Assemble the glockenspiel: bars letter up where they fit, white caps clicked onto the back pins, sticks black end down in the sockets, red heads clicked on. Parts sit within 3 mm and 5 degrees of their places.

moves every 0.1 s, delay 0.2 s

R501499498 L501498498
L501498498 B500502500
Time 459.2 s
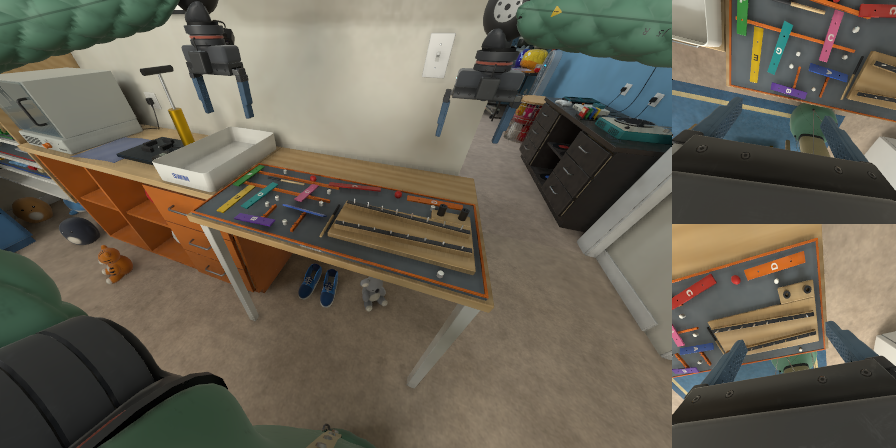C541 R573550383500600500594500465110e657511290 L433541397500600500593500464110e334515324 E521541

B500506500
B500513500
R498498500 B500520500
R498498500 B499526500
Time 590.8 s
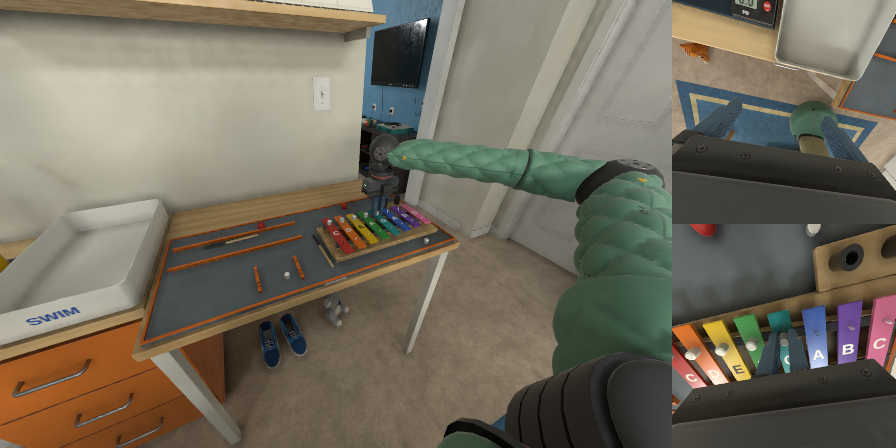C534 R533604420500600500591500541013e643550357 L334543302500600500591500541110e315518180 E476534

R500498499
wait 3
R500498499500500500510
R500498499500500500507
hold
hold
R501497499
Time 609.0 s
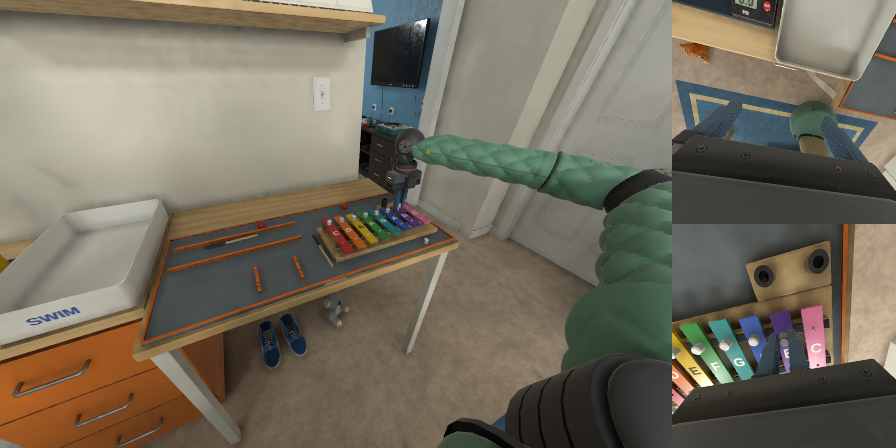C534 R554602428500600500591500541013e652552348 L334543302500600500591500541110e315518180 E476534

R500504499
R500505499
R500505499
R501505499
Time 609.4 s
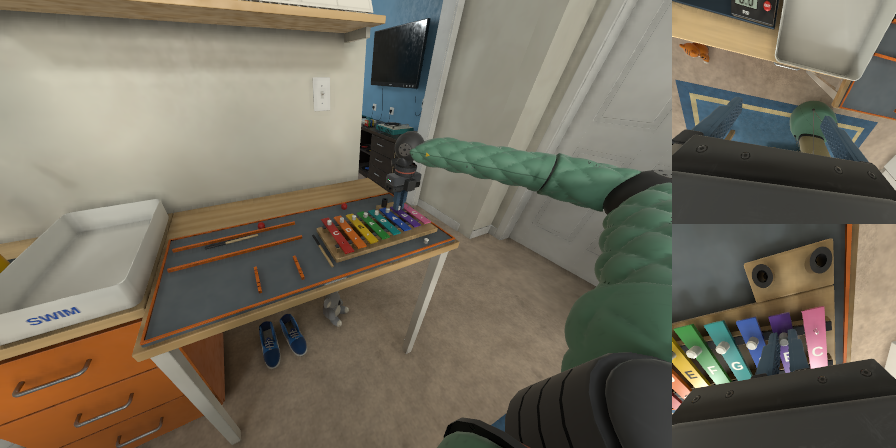C534 R554604428500600500591500541013e652553348 L334543302500600500591500541110e315518180 E476534

hold
hold
R500502499
R500500499
R500498499
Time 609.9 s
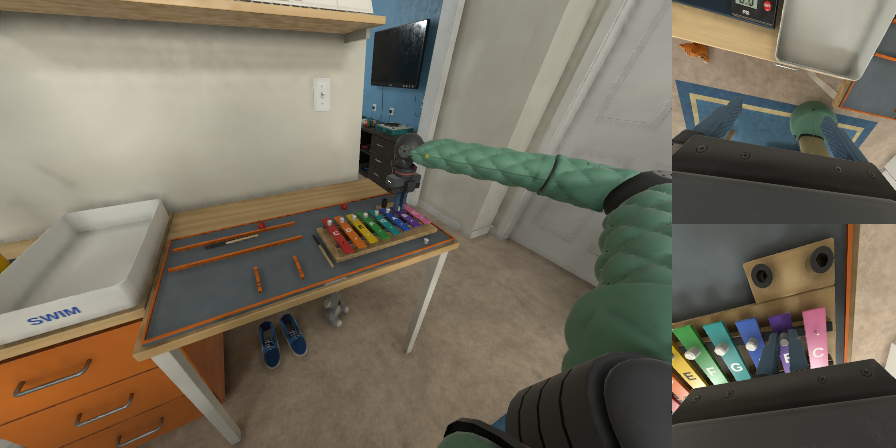C534 R554605428500600500591500541013e652553349 L334543302500600500591500541110e315518181 E476534

R500497499
hold
hold
R500497499500500500510
R500497499500500500507
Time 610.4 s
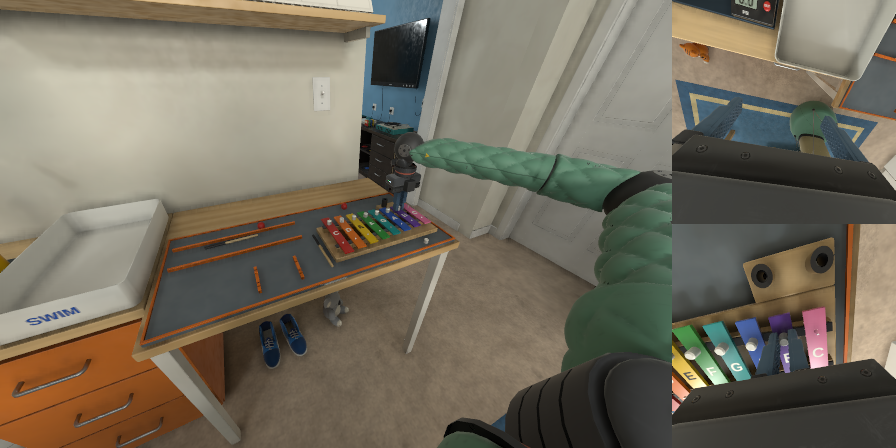C534 R554604428500600500591500541013e652553348 L334543302500600500591500541110e315518180 E476534

hold
hold
R501497499
R501493499
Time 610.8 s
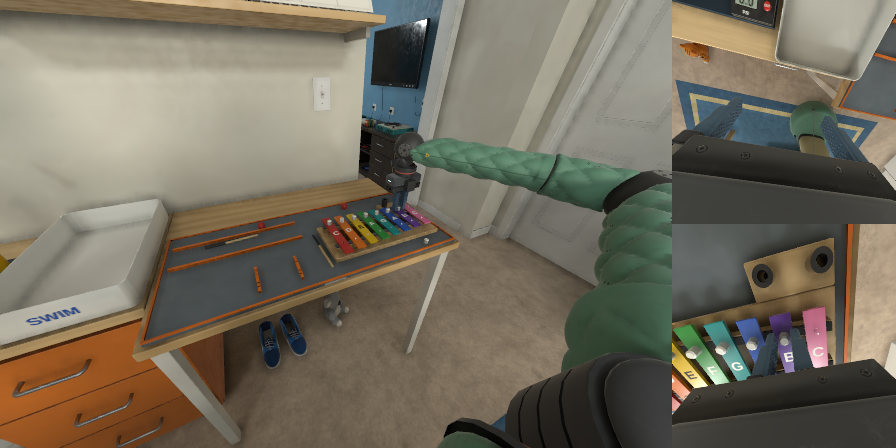C534 R554604428500600500591500541020e652553348 L334543302500600500591500541110e315518180 E476534

R500487499
R500481499
R502479494
R509484481
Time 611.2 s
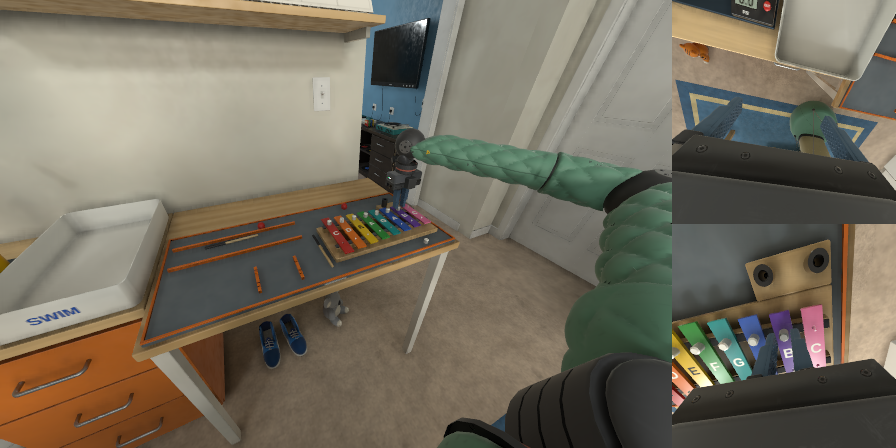C534 R554601428500600500591500541020e652552348 L334543302500600500591500541110e315518180 E476534

R516493466
R523503453
R526510447500500500506
R526514448
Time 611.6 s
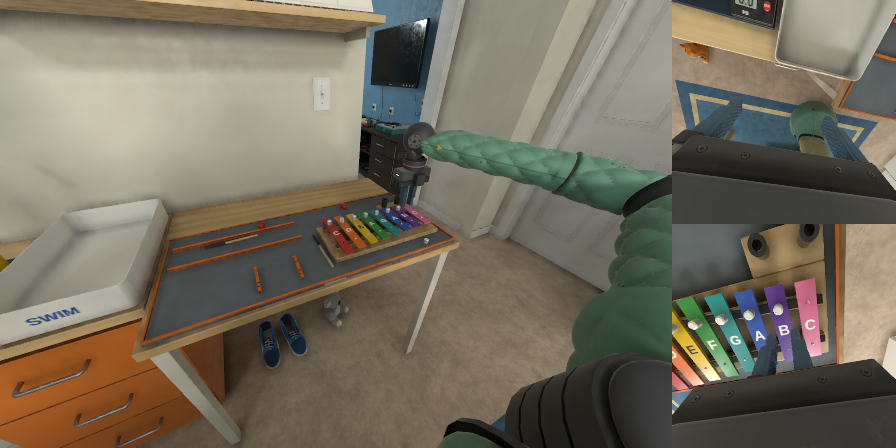C534 R558596418500600500591500541020e657552343 L334543302500600500591500541110e315518180 E476534

R522516453
R516517464
R511515477
R505508489
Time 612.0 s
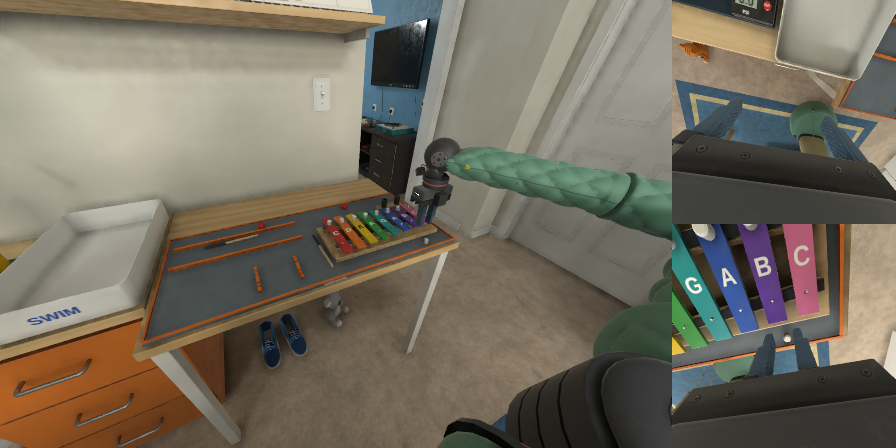C534 R568602398500600501591500541026e669557326 L334543302500600500591500541110e315518181 E476534

R501501496
hold
hold
R500507498
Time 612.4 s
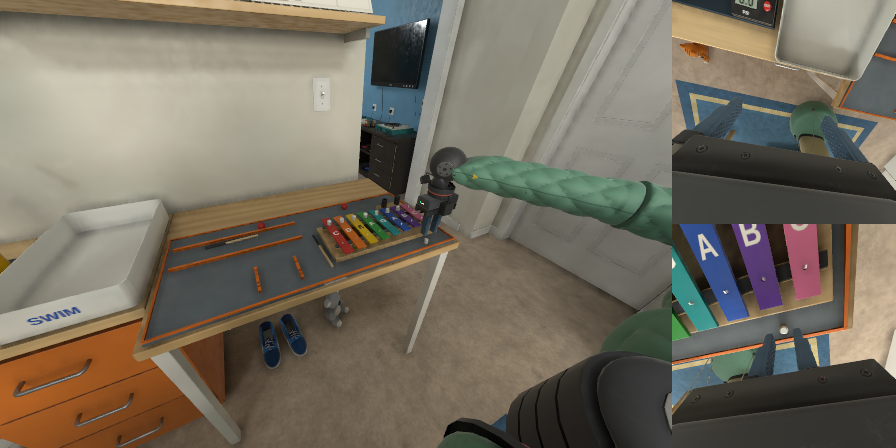C534 R570606394500600500591500541026e672558320 L334543302500600500591500541110e315518181 E476534

R500515498
R501518498
R501513499
R500510499
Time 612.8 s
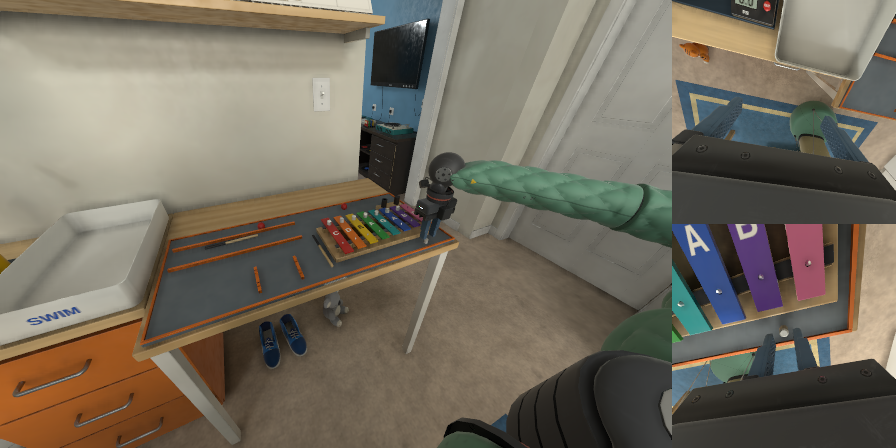C534 R570610394500600500591500541026e672558320 L334543302500600500591500541110e315518181 E476534

R500507500
hold
hold
R500498499500500500474
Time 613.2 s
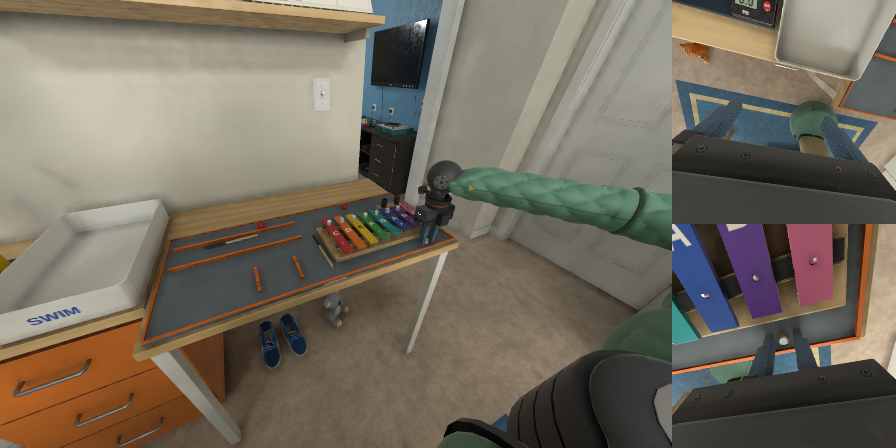C534 R570615394500600500591500541026e672558320 L334543302500600500591500541110e315518181 E476534

hold
hold
hold
hold
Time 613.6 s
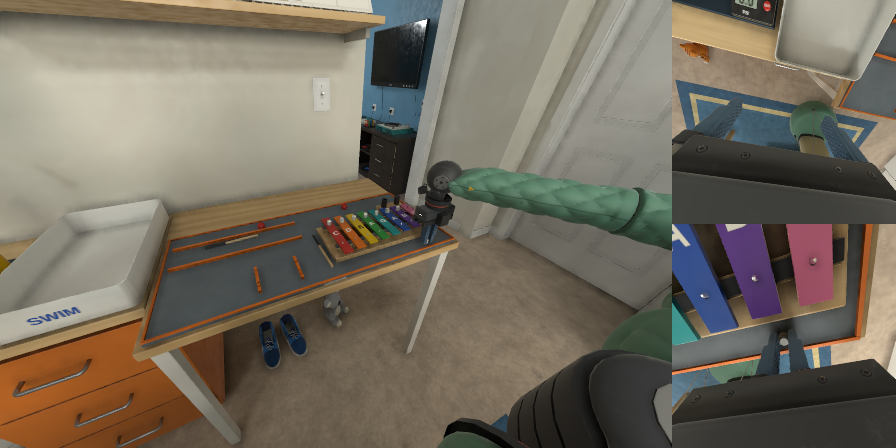C534 R570615394500600500591500541013e672558320 L334543302500600500591500541110e315518181 E476534

hold
R500495499
R500490499
R500484499
R499480501
R498475510
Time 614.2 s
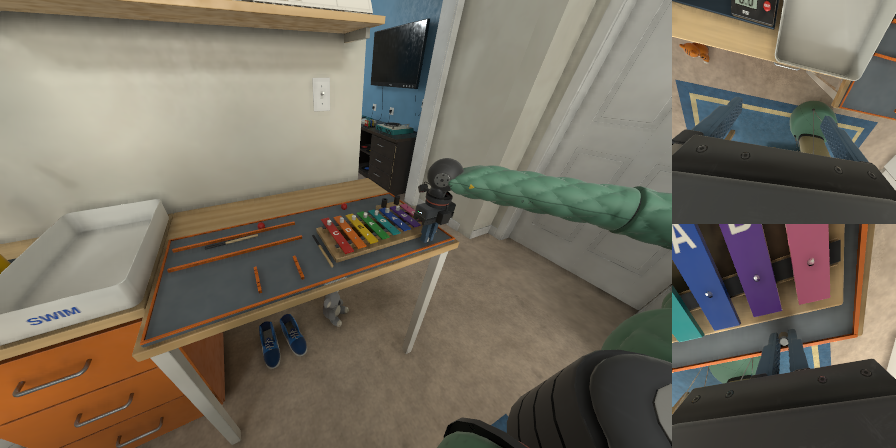C534 R570612394500600500591500541013e672558320 L334543302500600500591500541110e315518181 E476534

R496471523
R493476541e481491533 Le500497503
R491483555e474488541
R490488561
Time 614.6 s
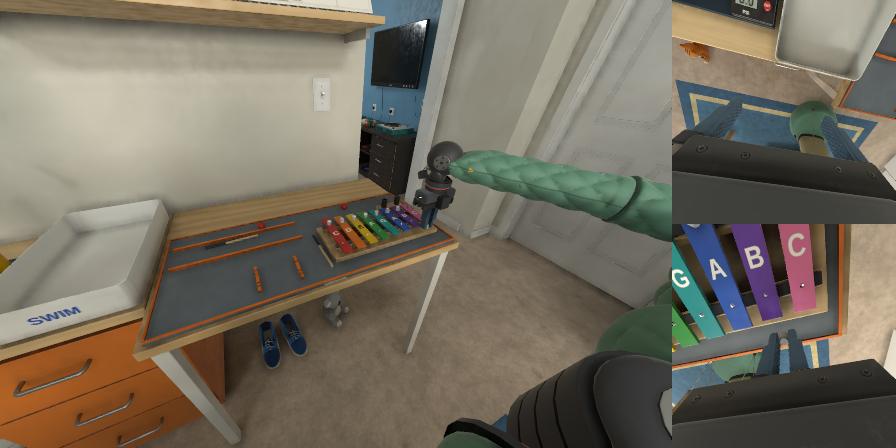C534 R569602401500600500591500541013e670557324 L334543302500600500591500541110e315518181 E476534

R491493559
R493500548
R495505535
R497505518
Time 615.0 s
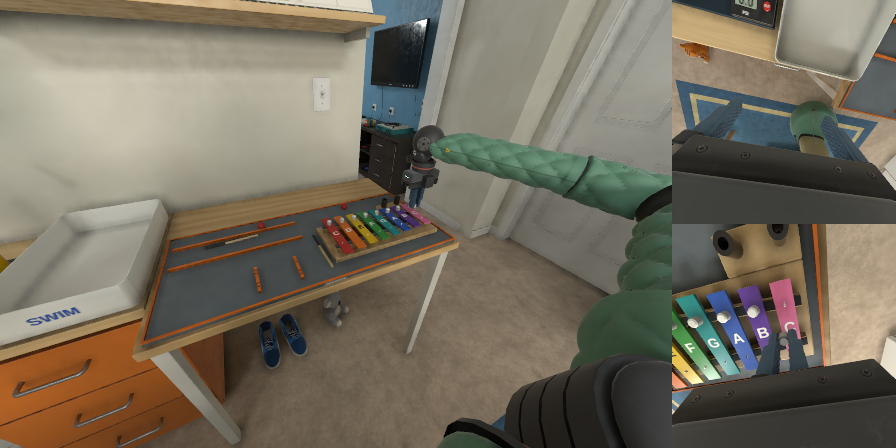C534 R565598425500600499591501541013e660553339 L334543302500600500591500541110e315518180 E476534

hold
hold
hold
hold
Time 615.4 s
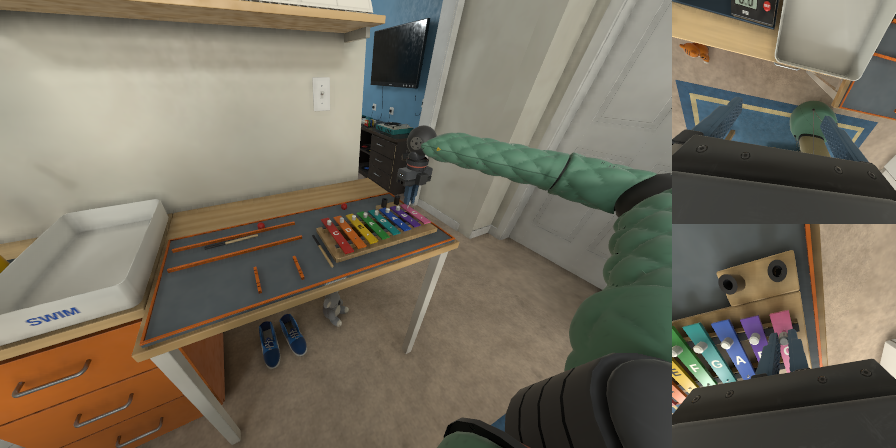C534 R564600432500600500591500541013e655553345 L334543302500600500591500541110e315518180 E476534

R500500499
R500501499
R500502499
R501503499
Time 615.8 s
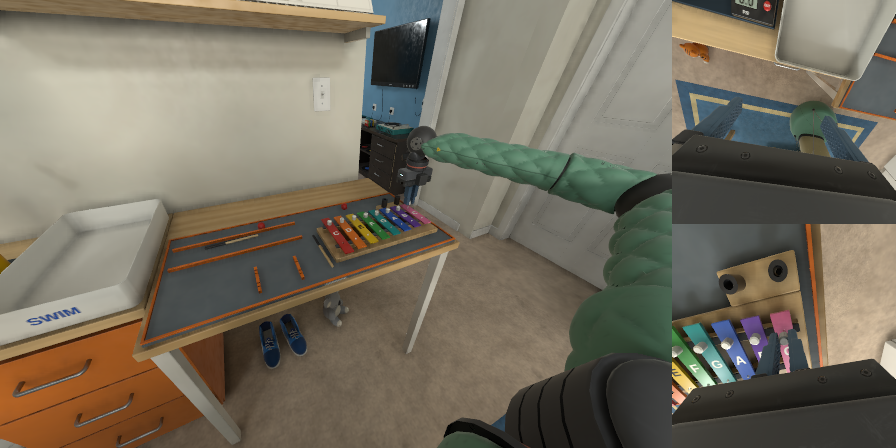C534 R564601432500600500591500541013e655553345 L334543302500600500591500541110e315518180 E476534

R501504499
R500504499
R499504499
R500504499
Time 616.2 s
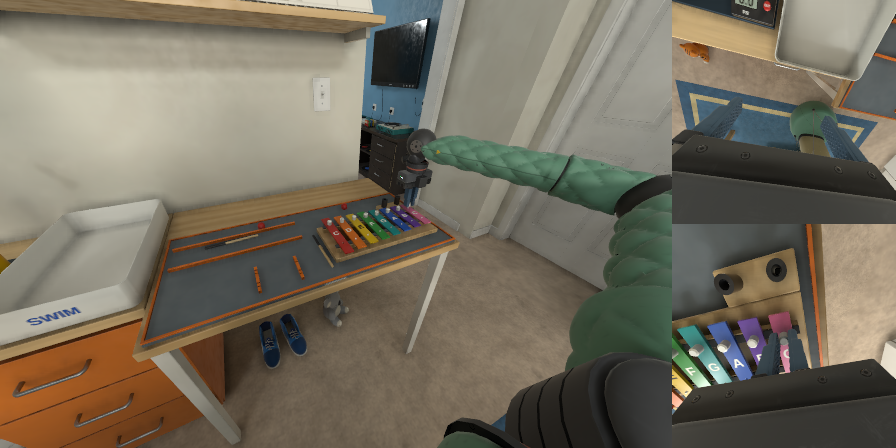C534 R564603432500600500591500541013e655553345 L334543302500600500591500541110e315518180 E476534

R500504499
R500504499
R500505499
hold
